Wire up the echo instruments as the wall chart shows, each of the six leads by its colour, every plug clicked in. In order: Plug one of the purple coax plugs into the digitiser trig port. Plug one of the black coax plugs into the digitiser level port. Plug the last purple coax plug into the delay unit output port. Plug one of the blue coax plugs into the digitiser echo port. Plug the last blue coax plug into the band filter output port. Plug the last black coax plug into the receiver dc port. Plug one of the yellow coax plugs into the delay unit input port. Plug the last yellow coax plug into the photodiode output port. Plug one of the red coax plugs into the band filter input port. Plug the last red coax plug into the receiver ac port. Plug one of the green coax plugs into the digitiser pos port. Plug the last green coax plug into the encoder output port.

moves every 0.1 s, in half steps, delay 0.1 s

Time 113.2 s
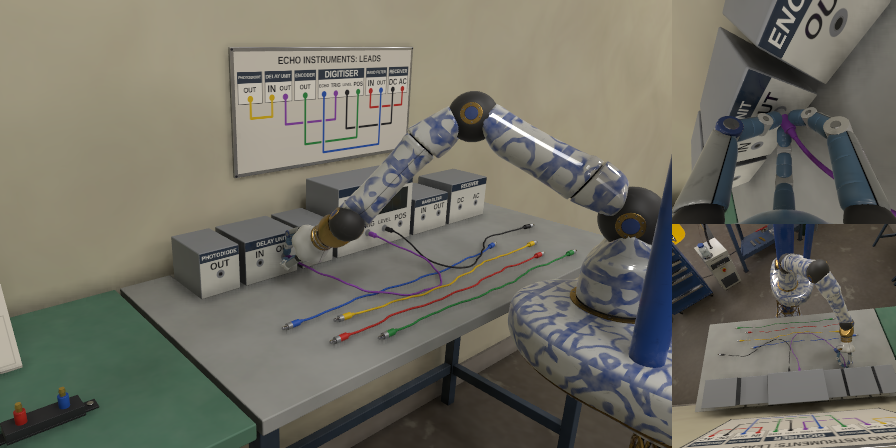C519 R476629564447557564536582457009t500489644i512507645m490506644e567538523

R502500498t500507497i481491488m518493489
Rt500503499i492496496m508497496
Rt500499500i500501500m500501500
R512494489i501501500m499501500
R521488477498498500500t500498500i501501500m499501500
R529468469498492500500t500498499i501501499m499501499
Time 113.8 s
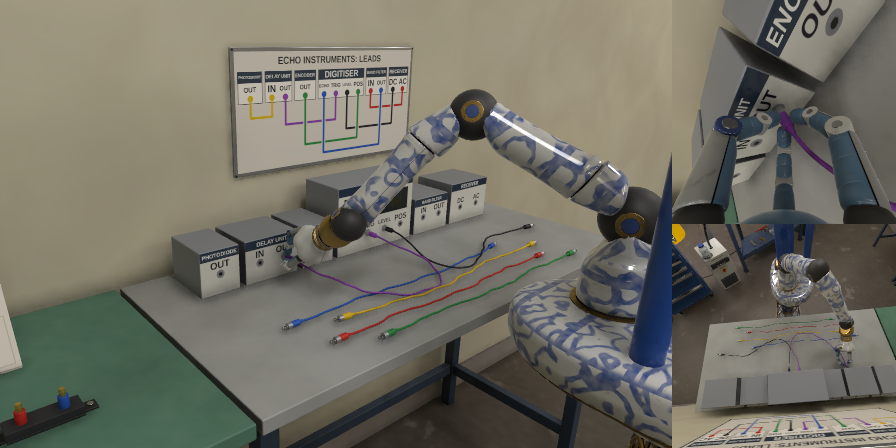C519 R478628561447557563537582456013t500487644i514509646m488507645e569535522

R531450467500486500500t500495500i503502499m496502499
R530442465500478500500t500493502i504502501m494503501
R530440463500470498500t500493502i504502501m494503502
R526454463500464498500t500495502i503501501
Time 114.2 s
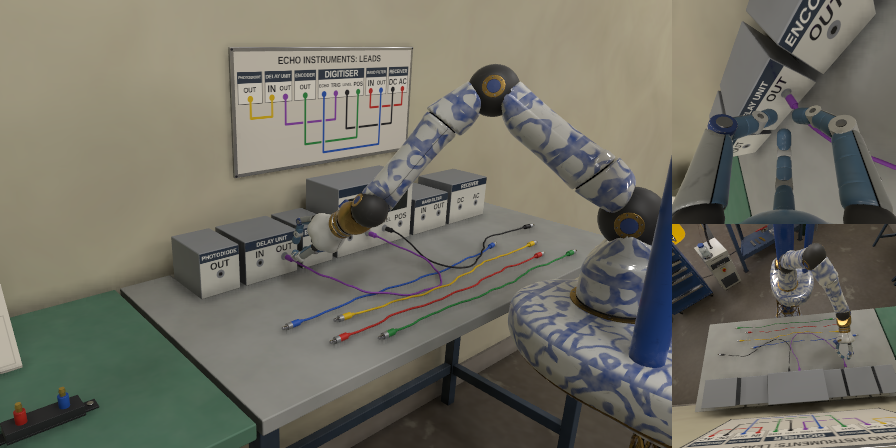C519 R484617553438557554543582463024t500480645i518510646m483510645e579521521

R522472463500462500500t500497501m497502501
R518486463498462500500
R516492465498462500500i501501500
R514496465498462500500
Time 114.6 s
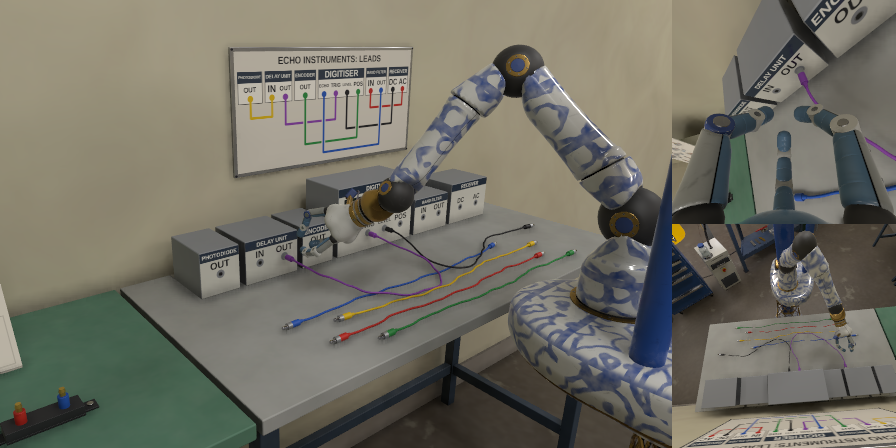C519 R488612544425557534552582476029t500478646i519511646m480512646e589516526

R512500465500460500500
R513502467500460500500
R513504467498460500500
R512504465498460500500
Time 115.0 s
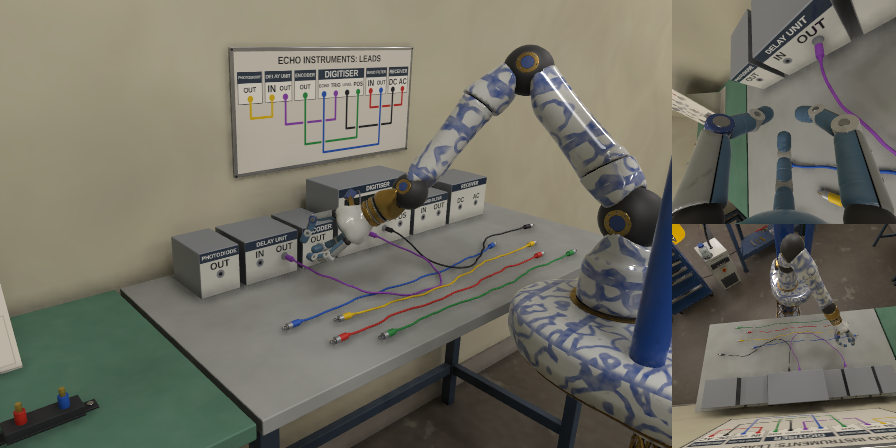C519 R491613536419557512557582492030t500478646i520512646m480512646e597517536

R512506465498460500500
R510506465498460500500
R511506467498460500500
R511506467498460502500
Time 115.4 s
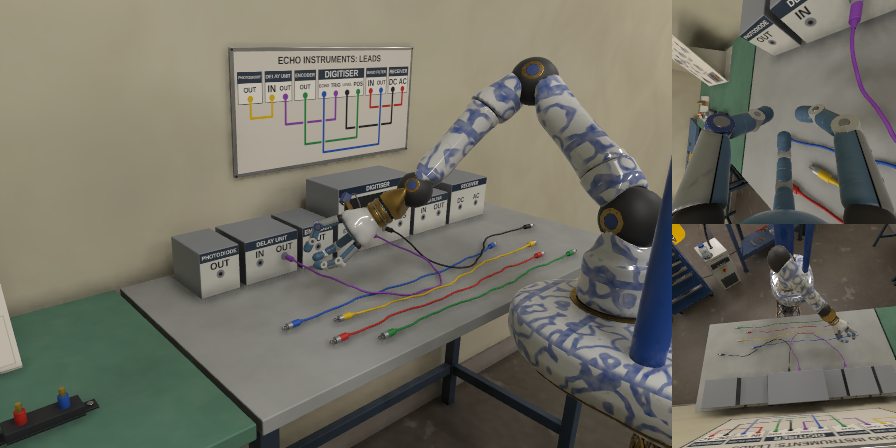C519 R493614527419558488557582508030t500478646i520512646m480512646e604525548

R508510466498462502500
R505514468500462500500
R502518466500460500500
R498526466498462502500
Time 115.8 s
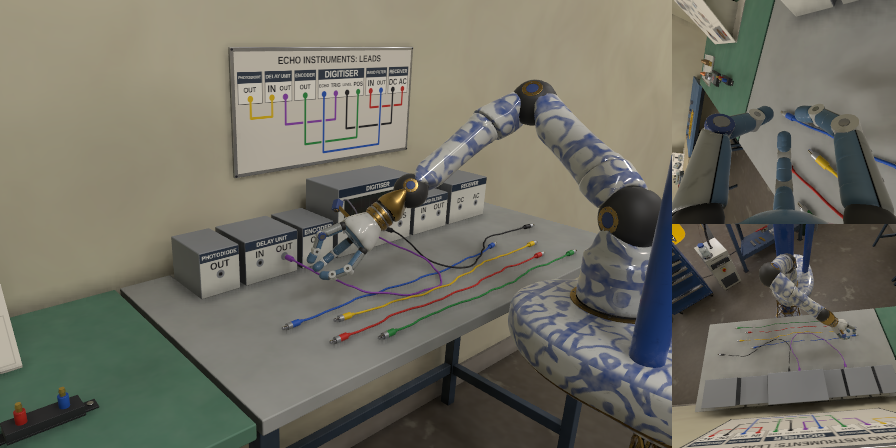C519 R495617519426558466552582524030t500478646i520512646m480512646e608538560

R495536468498464502500
R491544472498470500500
R485552479498476500500e479584517
R485548485500484500500e478570509
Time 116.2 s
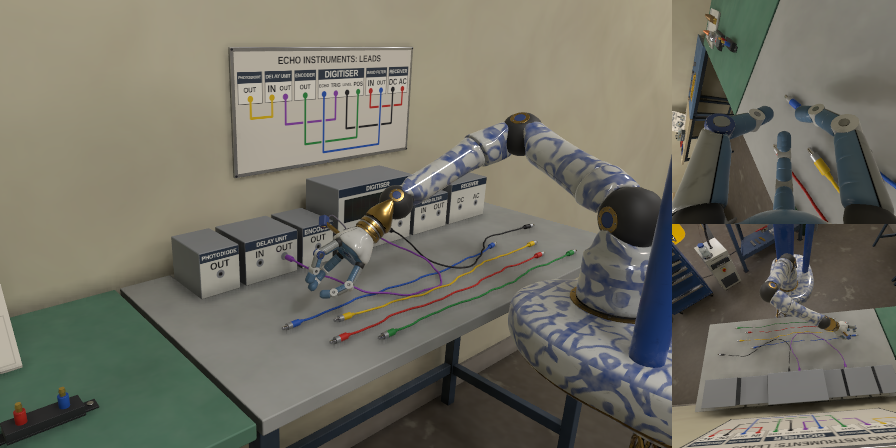C519 R493626512435557449545582534030t500478646i520512646m480512646e605557565

R487536489500490500500e482548503
R494518492500494500500
R498506498
hold
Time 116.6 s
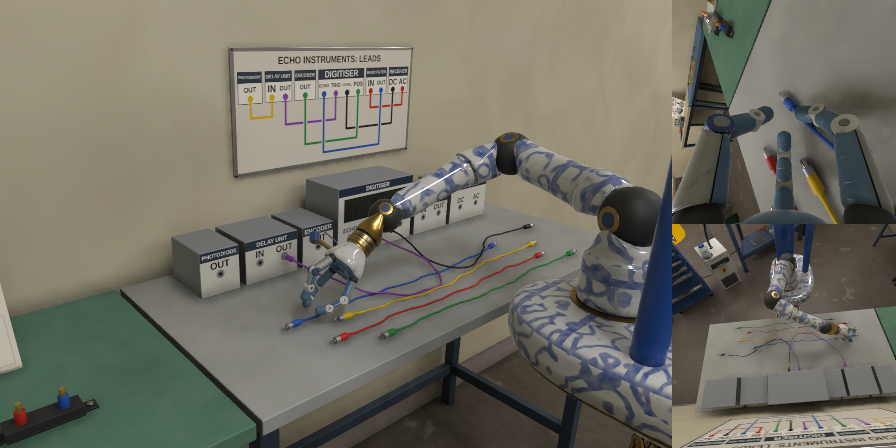C519 R491631511438557446543582537030t500478646i520512646m480512646e602564566

hold
R500500500
hold
R498500498
R496500496
R494500494
R492500494
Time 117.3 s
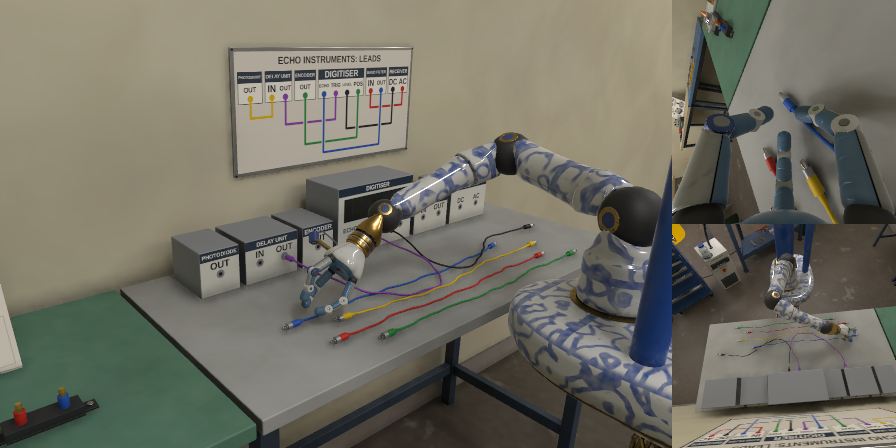C519 R490631510438557446543582537030t500478646i520512646m480512646e601564565

R490500494
R492502494
R492502494
R492500494
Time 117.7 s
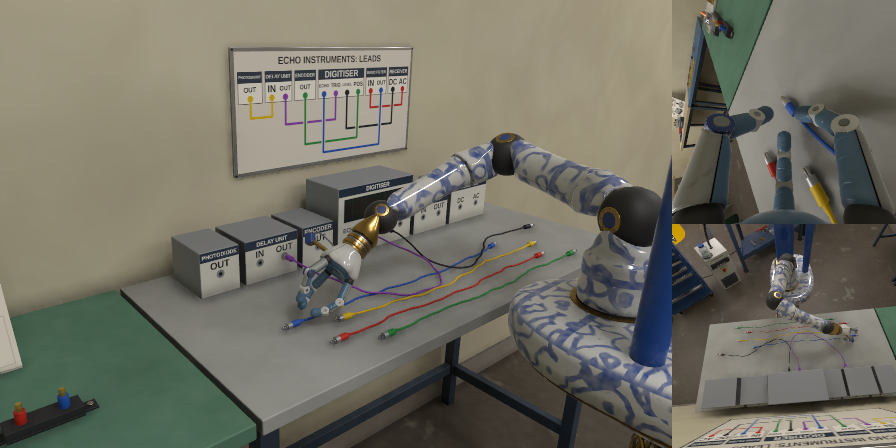C519 R488631509438557446543582537030t500478646i520512646m480512646e599564564

R492500494
R492502494502498500500
R492504494
R494504494
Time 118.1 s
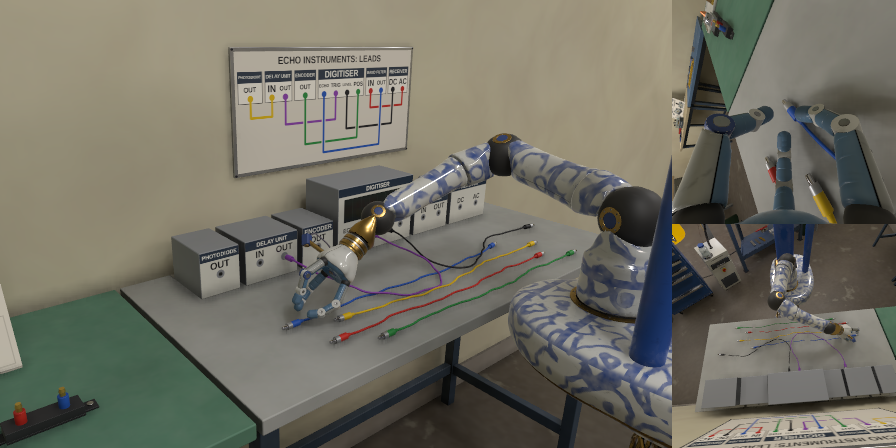C519 R486632508439557446543582538030t500478646i520512646m480512646e597565563

R494504494
R494506494
R494508494
R496508496
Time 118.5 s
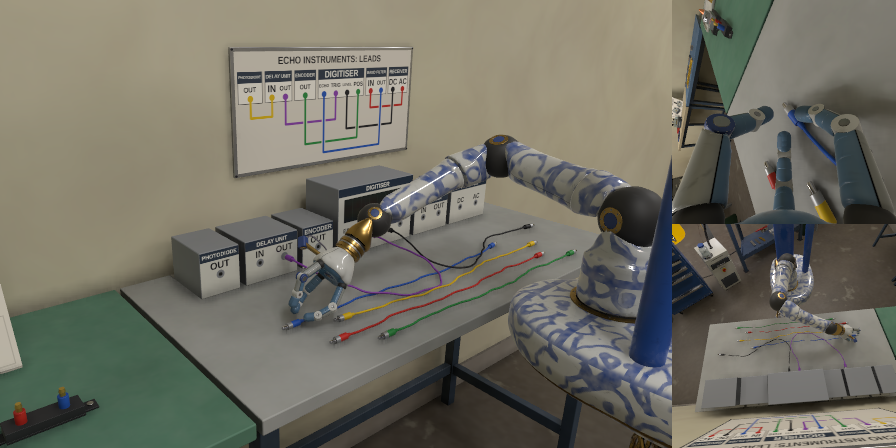C519 R485633507439557446543582538030t500478646i520512646m480512646e595565563

R496506496
R496506496
R496508496
R498508498
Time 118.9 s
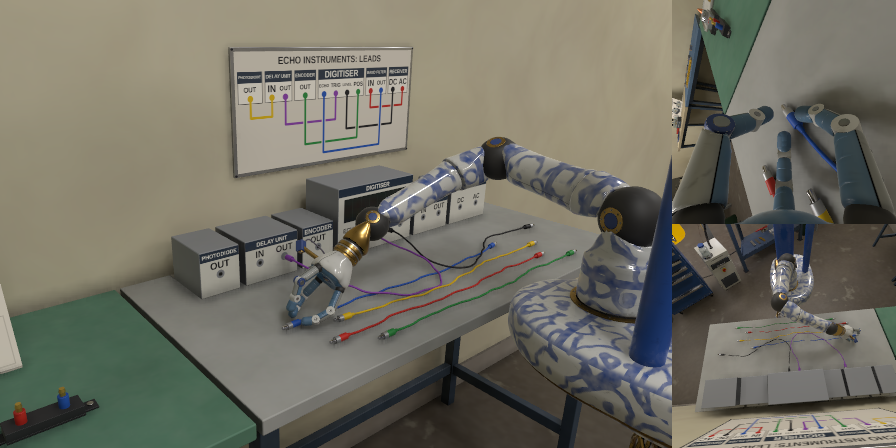C519 R484635506439557446543582538030t500478646i520512646m480512646e594567562

R500508500
R502506500
R500506500
R500508500
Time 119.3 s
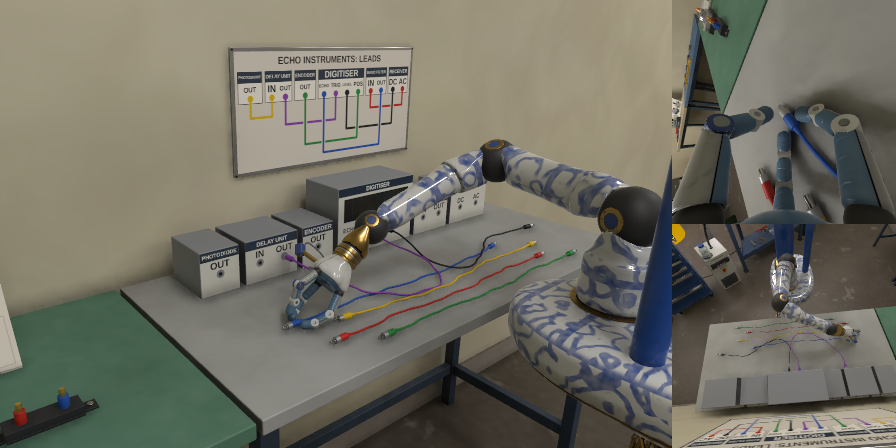C519 R484637506438557446543582538030t500478646i520512646m480512646e593568562

R500508500
R500500500
hold
Ri500501501m500502501
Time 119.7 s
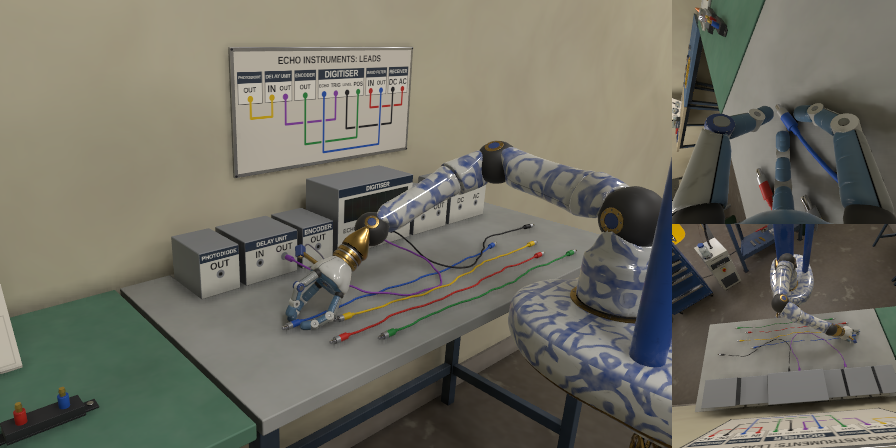C519 R484637506438557446543582538029t500478646i520511646m480510646e593568562

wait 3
R500502500t500501500i498499500m501501500
R500506500t500504500i495498500m504498500
R500510500i495498500
R500512500t500504500i495498500m504499500
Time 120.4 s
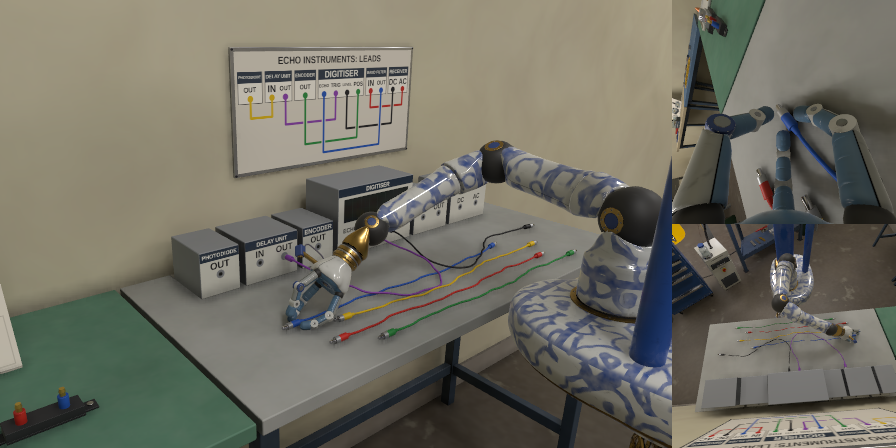C519 R484638506438557446543582538023t500480646i517509647m482508646e593569562

Rt500504500i495499500m505500500
Rt500504501i495500501
Rt500504500i495500500m504501501
Rt500505500i499503500m500504501
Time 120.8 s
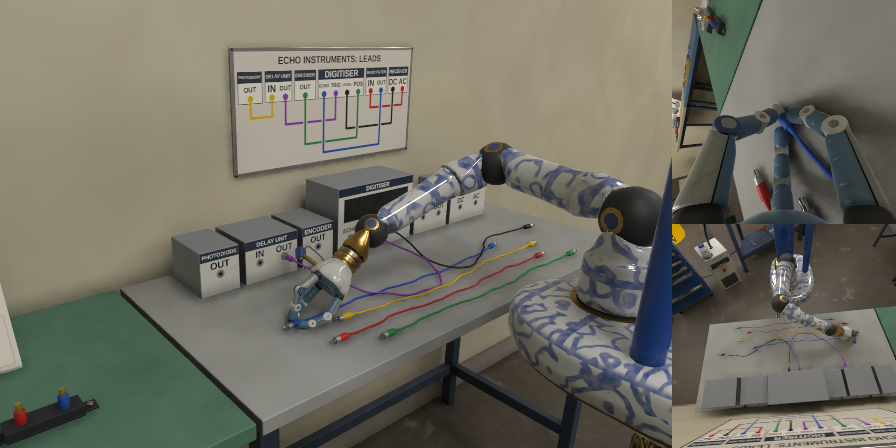C519 R484638506438557446543582538013t500485647i513504647m486504646e593569562

Rt500506500
Rt500505500
Rt500505500
Rt500503498i494500498m505501499
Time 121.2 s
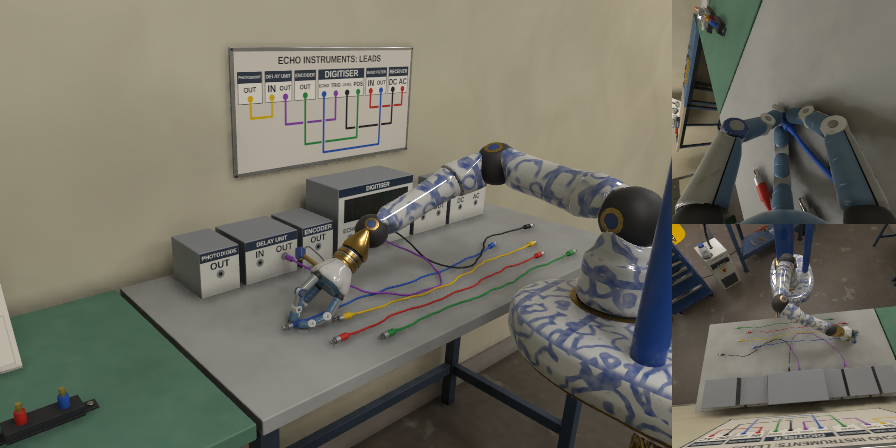C519 R484638506438557446543582538009t500491647i513505646m486505646e593569562

Rt500508495i487495494m512496495
Rt500513491i480491488m519492489
Rt500514492m519493489
hold
Rt500512493
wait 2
R502486502
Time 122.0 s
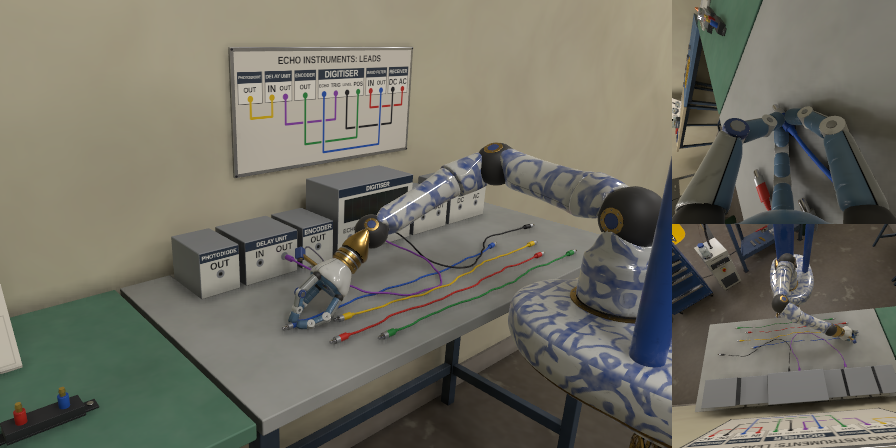C519 R484639506438557446543582538006t500492645i511503645m488503645e593569562

R504468506500502500500
R509448514500510500500
R511434526500518500500t500510495i481492488m519493489
R518424539500526500500
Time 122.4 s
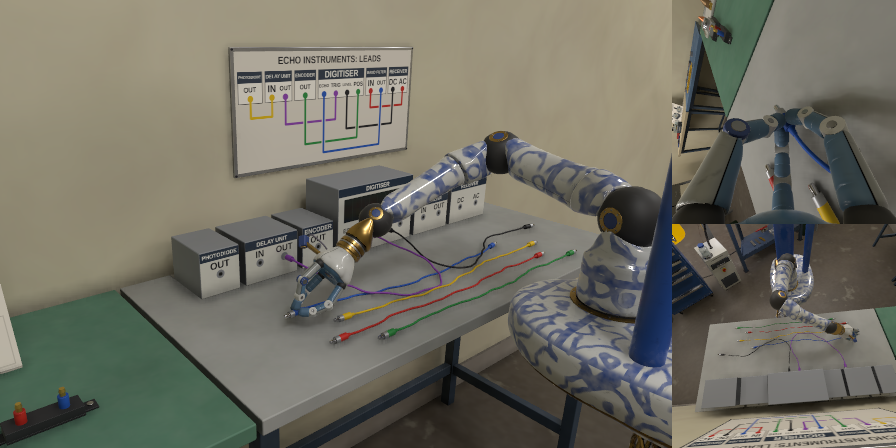C519 R485628509434557451546582534005t500494645i511504646m488504645e597558562

R524424549500532500500
R529440555500536500500
R531460561500536500500
R533478565500536500500
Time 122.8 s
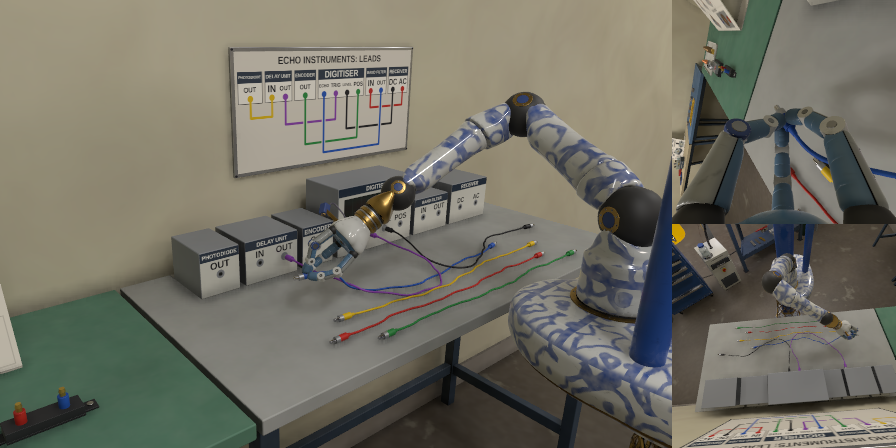C519 R491615521424557469553582522005t500494645i511504646m488504645e606537558

R535488564500538500500t500509495i480493488
R535494566500538500500
R535498566500538500500e513452467
R535500566502538500500e506452464
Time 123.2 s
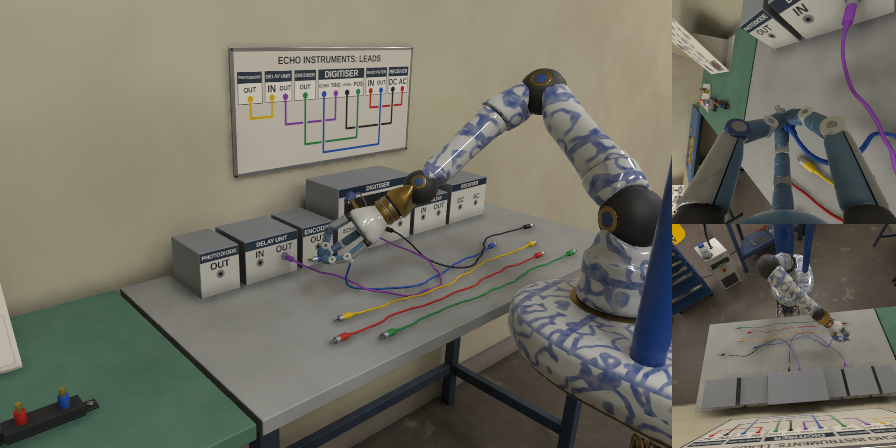C519 R499614536418557492557582505005t500494645i511504646m488504645e611526552

R535500564502538500500e502458466
R535500566502538500500e499464468
R535500566500538500500e497470468
R535500564500538500500t500508495i479493488m520494488
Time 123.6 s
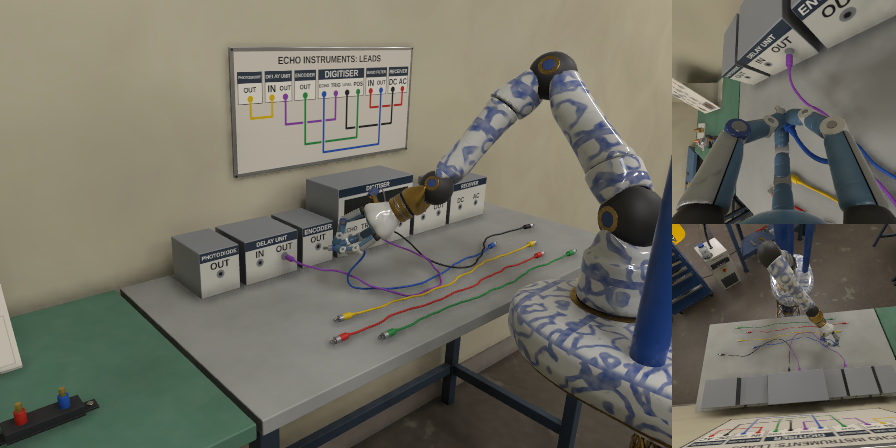C519 R507614552419557515556582489005t500494645i511504646m488504645e612518546

R535500566502538500500
R533500567502538500500
R533502567500538500500
R531508567500538498500
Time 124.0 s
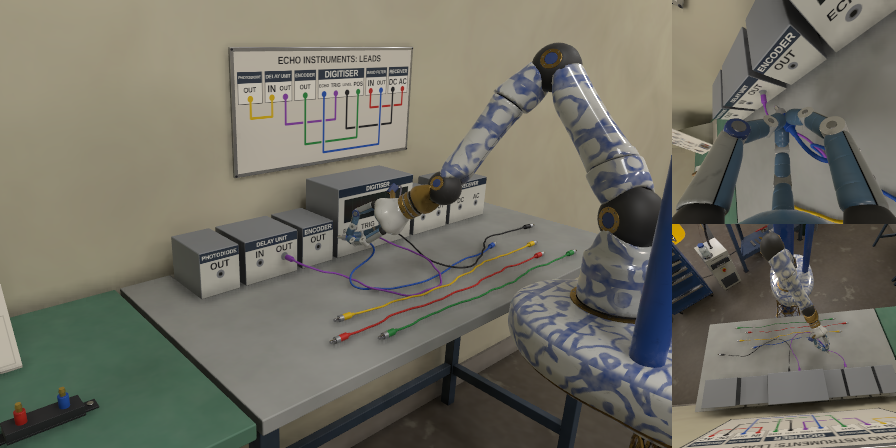C519 R515614567426556537550583474005t500494645i511504646m488504645e611515542

R529516569502540498500
R521528569502538500500
R517542567500534500500t500507496i479493487
R511548560500528498500m520495488
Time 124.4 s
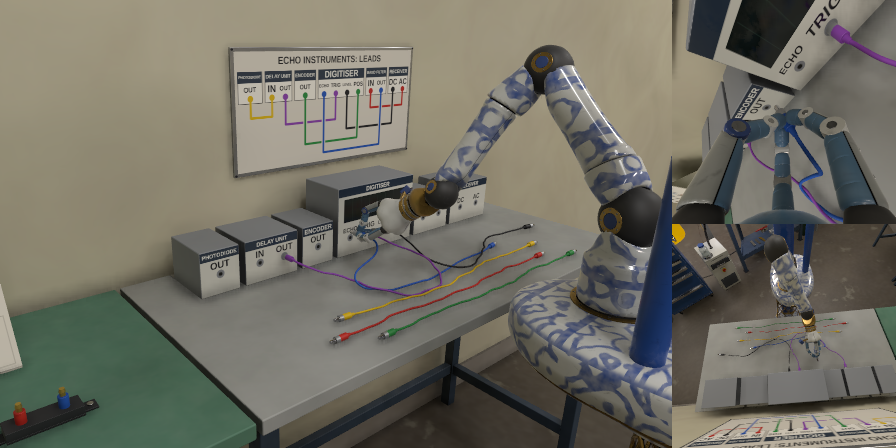C519 R521620583439556556541583461005t500494644i511505646m488504645e606518543

R506546548502520498500
R502538534502514500500i479492487
R501528524500510500500e478524509
R498514510500506500500m521495489
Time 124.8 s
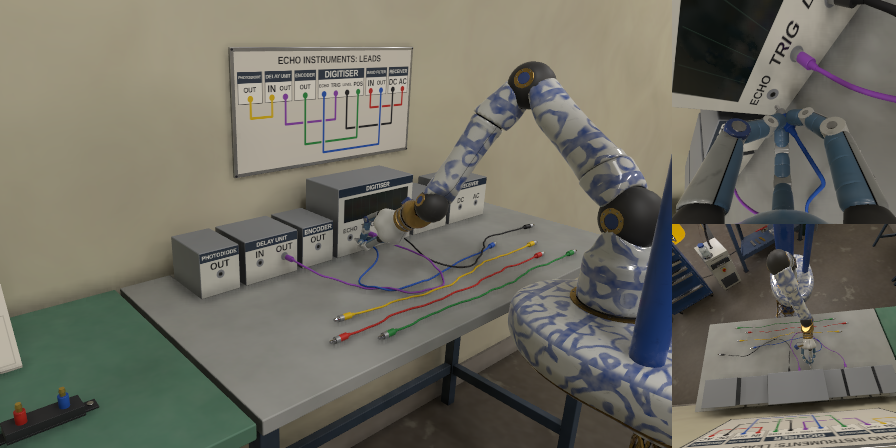C519 R522628592447556563536583457005t500494644i511505646m488504645e601525547

R500504502
Rt500506497m521496489
Rm522495488
R498500500i479492486
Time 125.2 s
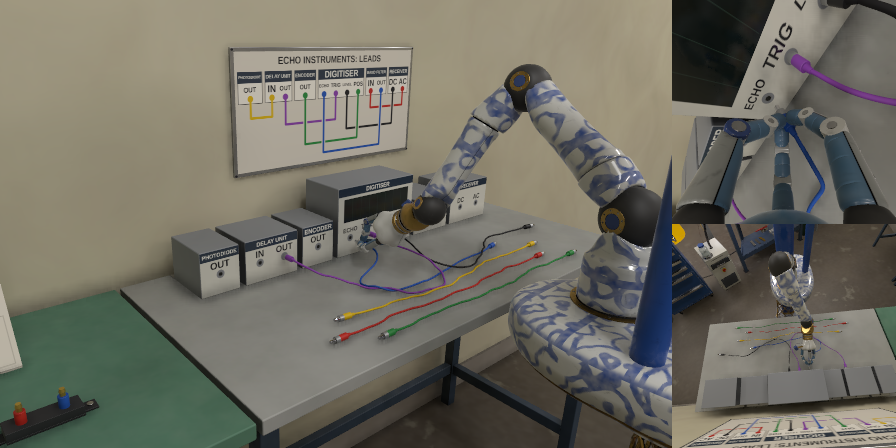C519 R522629592447556564536583457005t500494645i511505646m488504645e600526547

R496498502
R494498504502498502500m522496488
R494498506504498502500
R494498508504498502500
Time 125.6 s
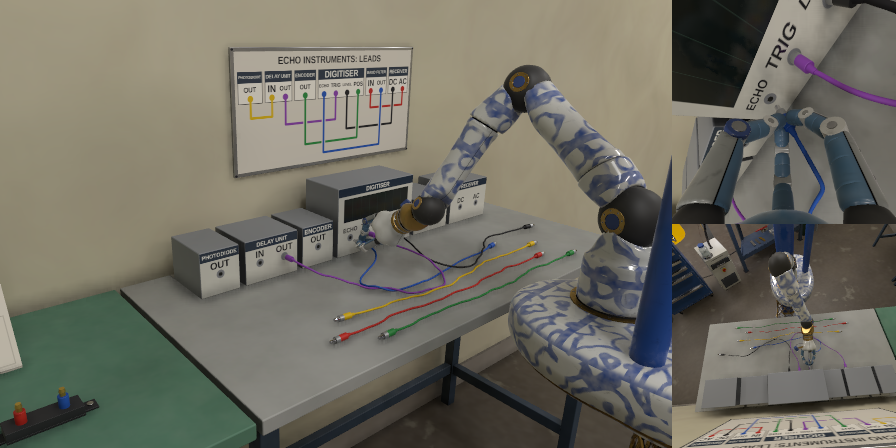C519 R521629593447555564535584458005t500494645i511505646m488504645e600527548

R494498506
R494498506500500502500m522497488
R494500506500500502500
R494500506i478492486
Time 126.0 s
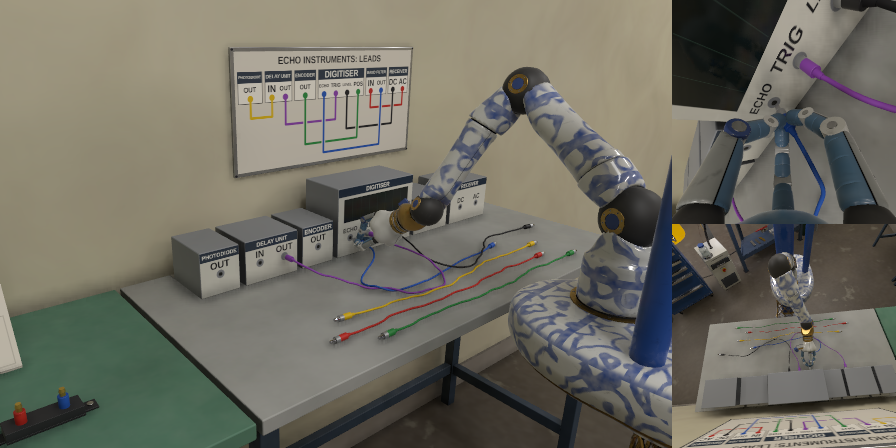C519 R520628595445553565535584459005t500494645i511505646m488504645e600528549

R496500506t500505497
R496498506i479492486
R496498506
R494500506
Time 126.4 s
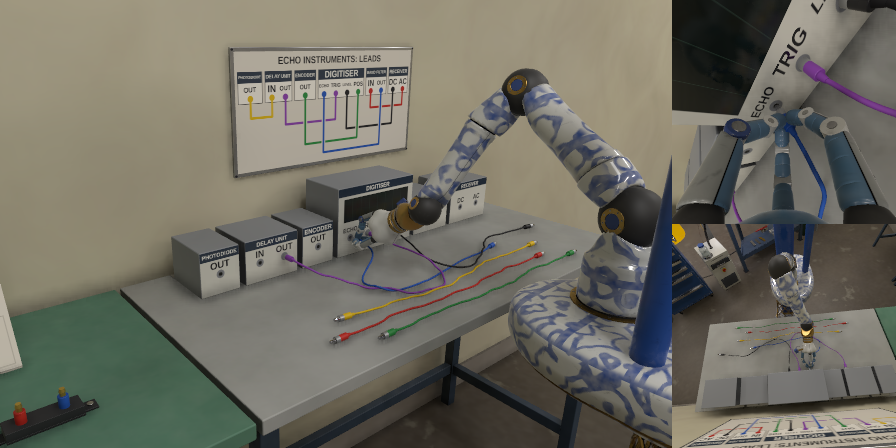C519 R519628596445553565535585459005t500494644i511505646m488504645e600528549

R494500504m523497487
R496500504t500505498
R496500504t500504498i479493487
hold
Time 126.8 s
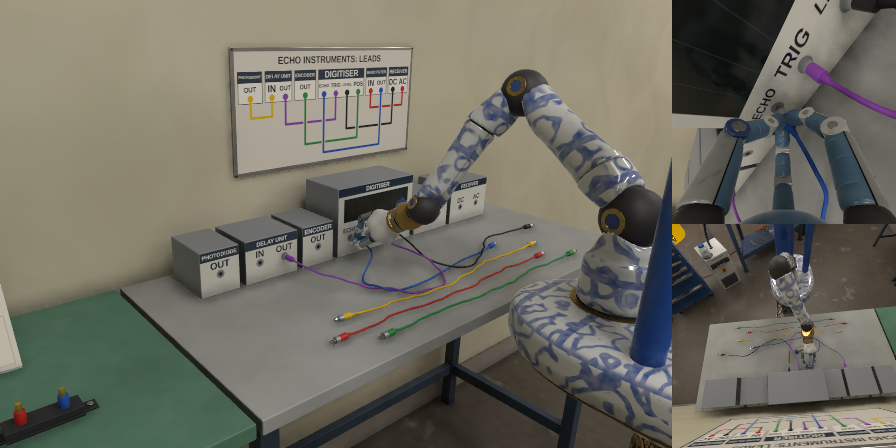C519 R518628597445553565535585459005t500494644i511505646m488505645e599529549

hold
R494500506
R490500510
R491500512
R489500515i478492486
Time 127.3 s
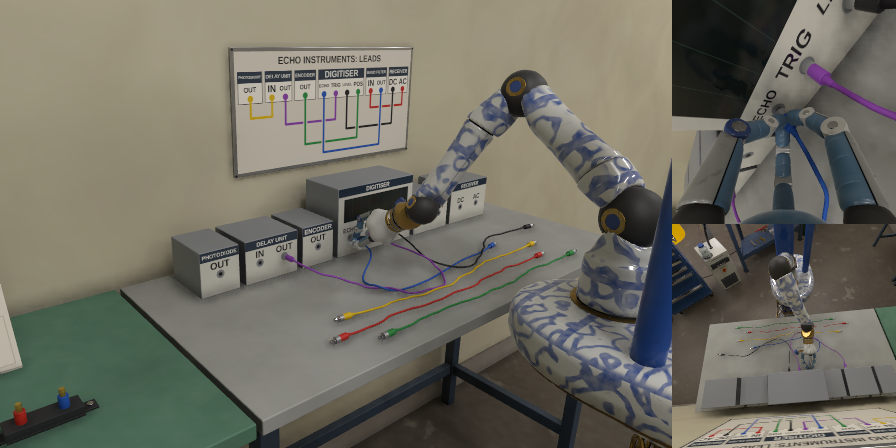C519 R518628597445554564535584459004t500495644i511506646m488505645e599529549

R487500517t500503499
R487500517
hold
hold
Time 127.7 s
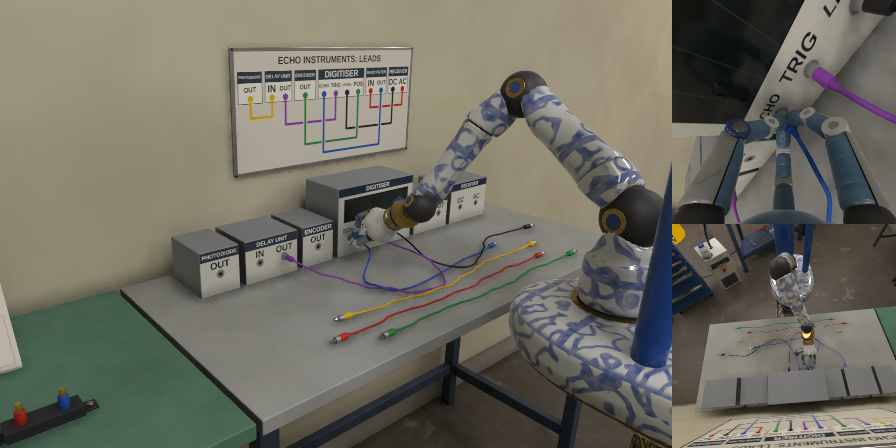C519 R517628599446554564535584459004t500496644i511507645m488506645e599529549

R494502506
R500502500t500508495i482489489m517490490
R502502498
R502502498i482491489m518492490
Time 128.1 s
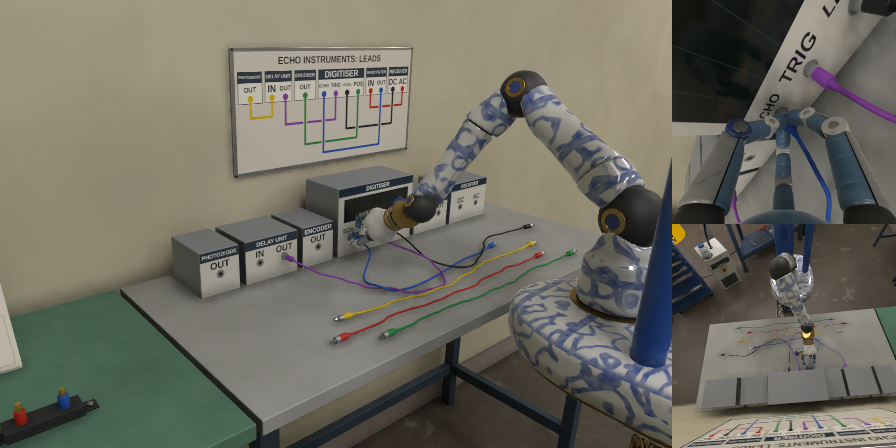C519 R517628598445553565535584459003t500496644i510503645m488505645e599529549

R502502498i483495491
R502502498i483493490m517495491
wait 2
Rt500506496i485495491m515495492
Rt500499499i492499496m508499496
